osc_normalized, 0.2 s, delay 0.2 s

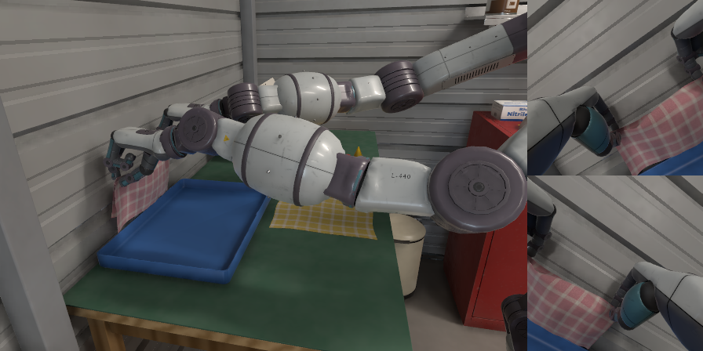R 1081 12 998, 57 0 -82, 82 0 57, 0, tips 21 50 152, 25 69 154, 9 56 79. L 1078 229 995, 57 1 -82, -82 0 -57, 0, tips 22 -49 151, 25 -71 153, 9 -56 79. Base. Camera 594 848 1290, 23 -89 -38, -97 -24 -3

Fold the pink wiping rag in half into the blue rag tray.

[0.000, 0.000, 0.000, 0.000, 0.000, 0.000, 1.00, 0.000, 0.000, 0.000, 0.000, 0.000, 0.000, 0.000, 0.000, 0.000, 0.000, 0.000, 0.000, 0.000, 0.000, 0.000, 1.00, 0.000, 0.000, 0.000, 0.000, 0.000, 0.000, 0.000, 0.000, 0.000, 0.000, 0.000, 0.000]
